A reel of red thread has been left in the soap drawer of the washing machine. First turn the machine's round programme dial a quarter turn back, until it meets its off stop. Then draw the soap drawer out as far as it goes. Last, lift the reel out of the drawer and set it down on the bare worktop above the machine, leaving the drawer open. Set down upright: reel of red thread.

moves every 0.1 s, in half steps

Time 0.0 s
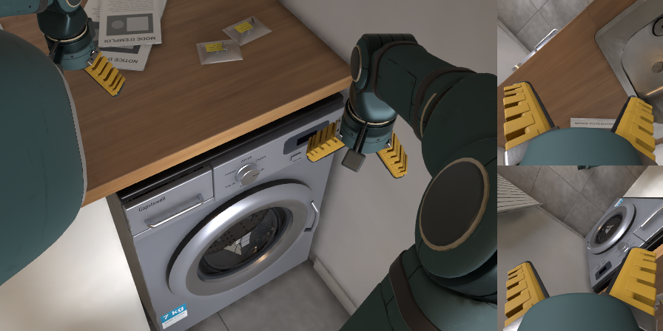C552 R543650370500600500403500522087e542569293 L431656416500600500403500522087e405576342

hold
R496506505503498500500
R492516513508496501500
R484532526517494503500
R477546539526490506500
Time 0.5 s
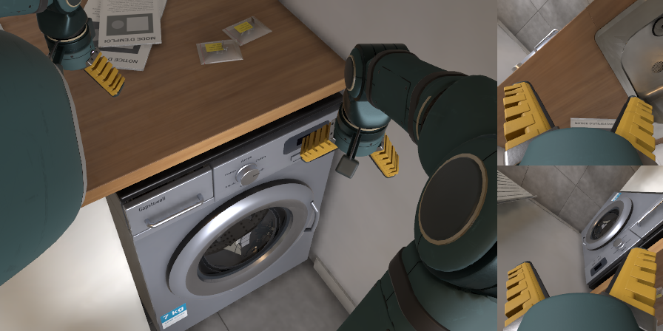C552 R541655375498600509402497519087e543570294 L431656416500600500403500522087e405576342

R471556546534488505500
R470558547535488504500
R468560551536486506500
R468562551536486506500
R469564550536486506500
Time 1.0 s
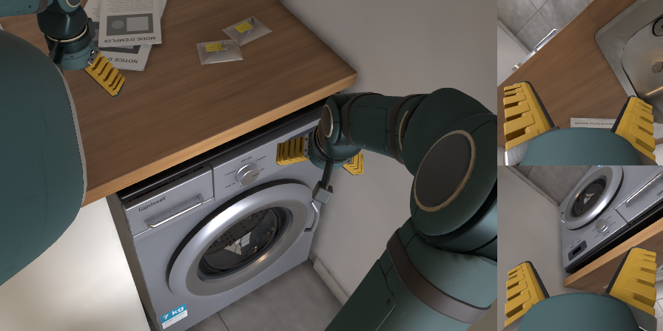C552 R532672388490592539401488504087e545573302 L431656416500600500403500522087e405576342

R471562548536486506500
R471564548536486506500
R471564546535486507500
R472564543535488507500
R473566542536488506500
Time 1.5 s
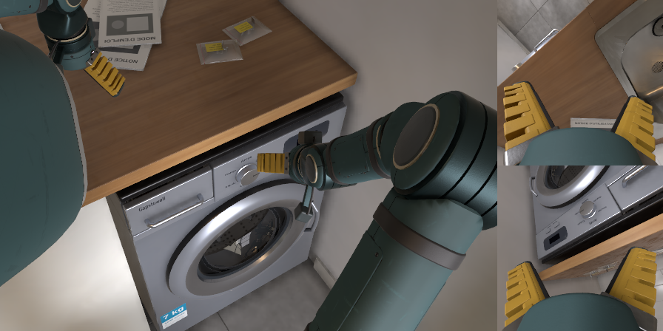C552 R524689400479574564402484487087e546583318 L431656416500600500403500522087e405576342

R475568540536486506500
R477570539536486506496
R478570538536486506500
R480572534536488506494
R480574530536488506500
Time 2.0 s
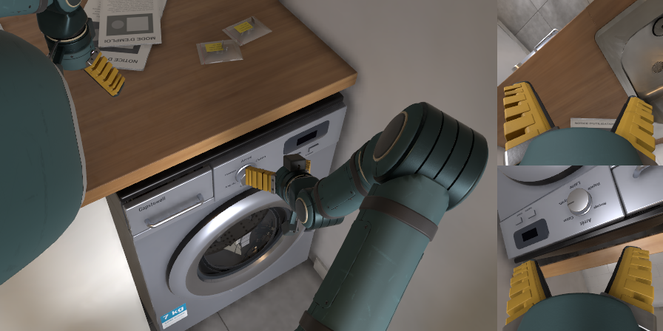C552 R518708410466549581406486470082e550605336 L431656416500600500403500522087e405576342

R483576527536486506500
R485580523536486506500
R488582521535486507495
R487582522535486507500
R485582523536488506494e492634523
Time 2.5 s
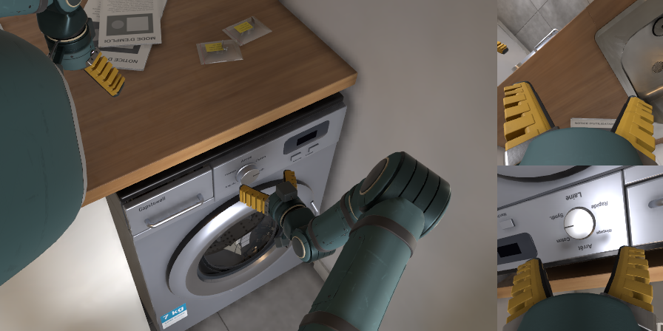C552 R514729417453518586412493454074e554638347 L431656416500600500403500522087e405576342

R478568531534488505500
R472548543527490503496
R470526547520494503500
R475510540511496502500
R484502526506498501500
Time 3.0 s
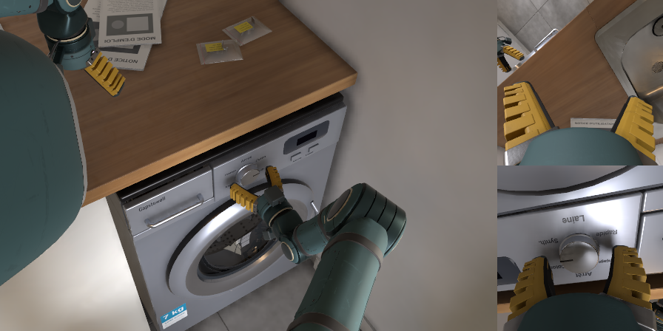C552 R507738427447500585415500447069e547661351 L431656416500600500403500522087e405576342

R492500513
hold
R500500500500500500468
hold
hold
hold
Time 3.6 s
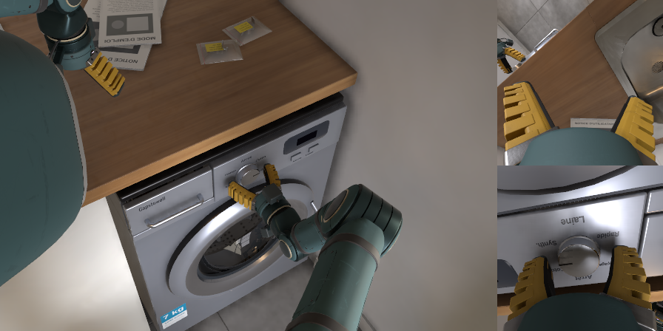C552 R507738428447500585415500447064e546663351 L431656416500600500403500522087e405576342

hold
hold
hold
hold
R498500501510500483500
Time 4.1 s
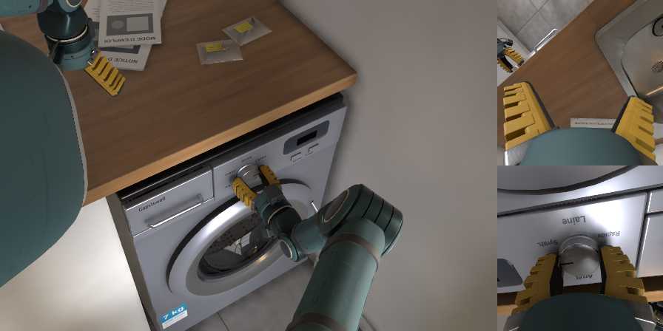C552 R507738428447500585415502447047e546663351 L431656416500600500403500522087e405576342

R498500501521500465490
R498500501535500442500
R498500501546500424500
R496500501552500415500
R496502501553500414495
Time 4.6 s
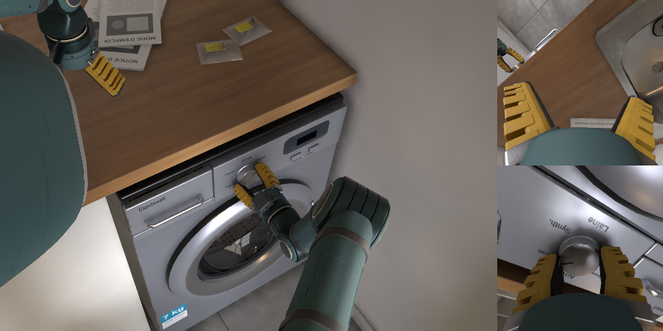C552 R507738427447500585437567461046e541661353 L431656416500600500403500522087e405576342

R496502501553500414500
R496502501551500418500
R496502501542500429500
R496502501535500442500
R496502501527500456500
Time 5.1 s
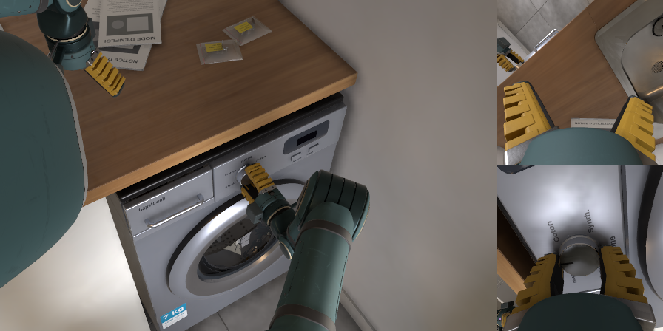C552 R507738428447500585493600496046e534660356 L431656416500600500403500522087e405576342

R496502501519498469500
R496502501510498483500
R496502501
R496502501502500496500
hold
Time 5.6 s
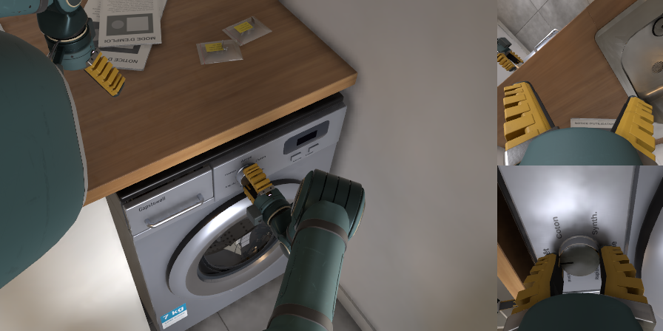C552 R507738428447500585503600502046e533659356 L431656416500600500403500522087e405576342

hold
R500500500500500500500
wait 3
R500500500500500500526
hold
hold
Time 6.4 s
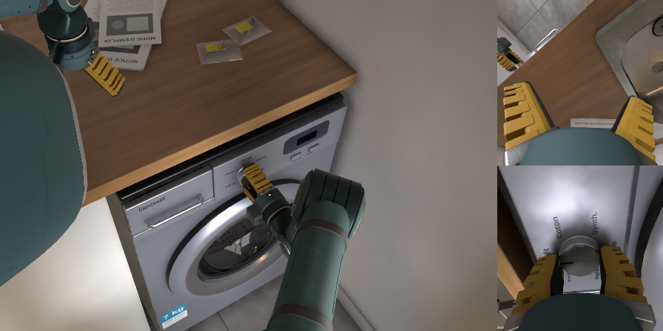C552 R507738427447500585503600502046e533659356 L431656416500600500403500522087e405576342

hold
hold
hold
hold
R502500489
R500502473500500497494
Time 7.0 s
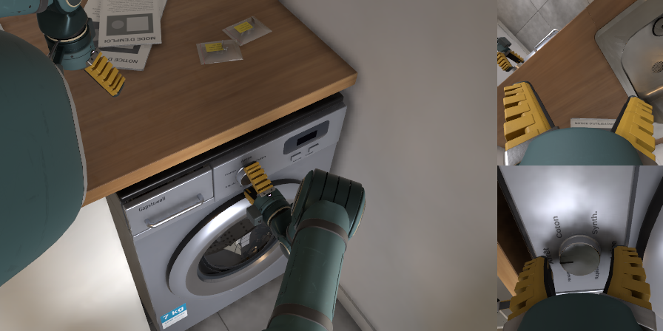C552 R507738427447500585503600502069e533659356 L431656416500600500403500522087e405576342

R489502454500500500500
R474502440498500501485
R451502439
R430502445500498503489
R416502450
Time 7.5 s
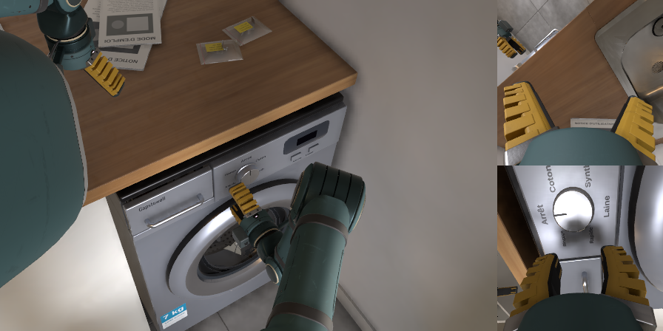C552 R497739412447500585503600501047e532656357 L431656416500600500403500522087e405576342

R416502453500500503490
R417502454498500504500
R418502459498500504496
R425500475
R436502494
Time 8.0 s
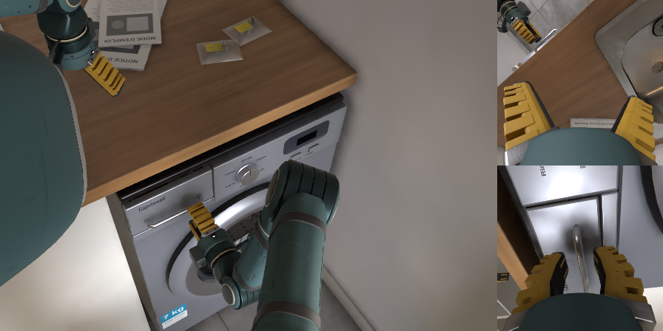C552 R475739401447500585500600500036e522658359 L431656416500600500403500522087e405576342

R446502507
R462500513
R480500510
hold
hold
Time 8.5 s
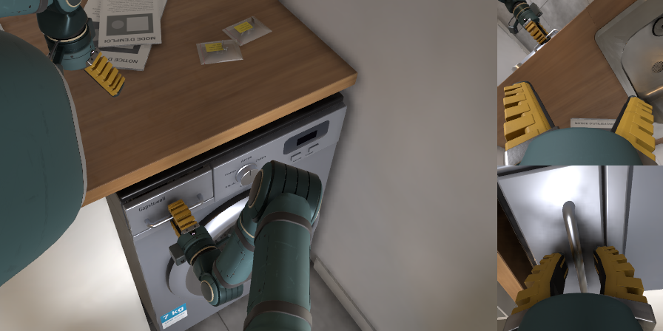C552 R466739403447500585500600501036e517659360 L431656416500600500403500522087e405576342

R500500500498500501464
hold
hold
hold
hold
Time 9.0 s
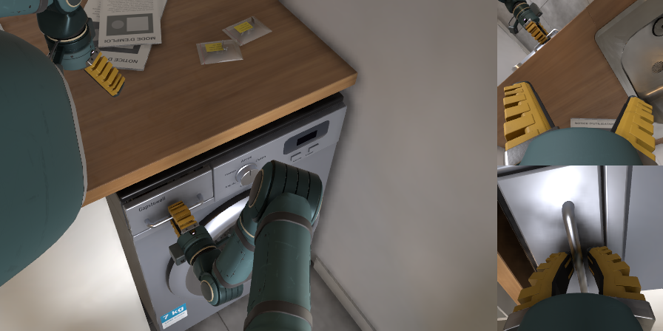C552 R466739403447499585499600500011e517659360 L431656416500600500403500522087e405576342

hold
hold
hold
R506502491
R513502481
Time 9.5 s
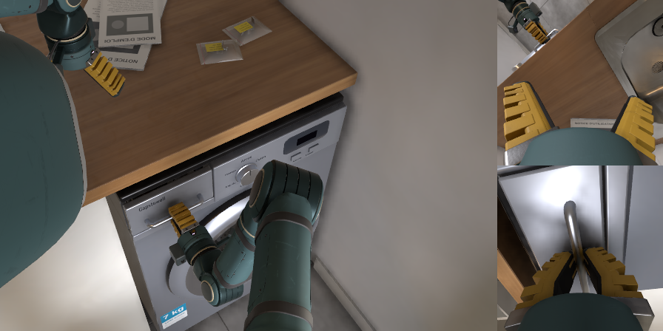C552 R467739402447500585500600500009e517658360 L431656416500600500403500522087e405576342

R524502462
R533502446
R536502441
R538502437
R540502433
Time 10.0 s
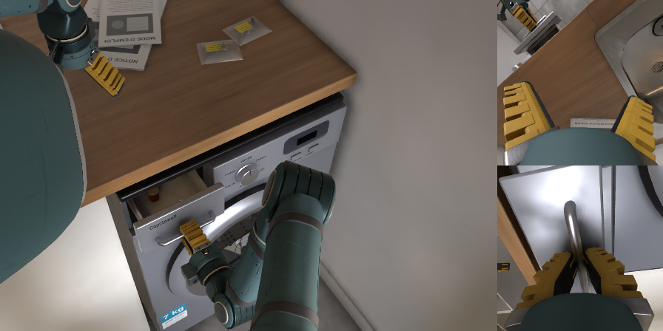C552 R475739390447500585500600500009e523658359 L431656416500600500403500522087e405576342

R542502432
R540502433
R540502433e545516487
R538502437e566520479
R536502444e576522472
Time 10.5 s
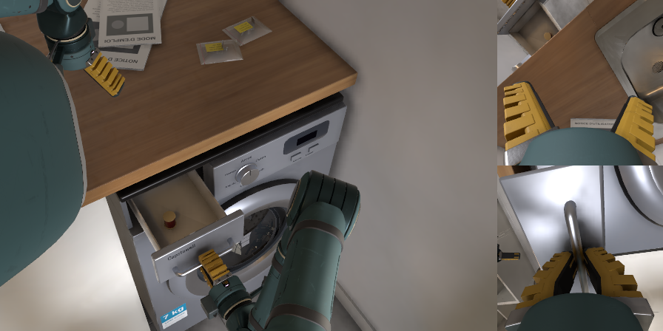C552 R485739373447500585500600500009e533662356 L431656416500600500403500522087e405577342

R527502456e572520470
R521502467e560518471
R516502474e536512481
R513502478e517508490
Re509502496
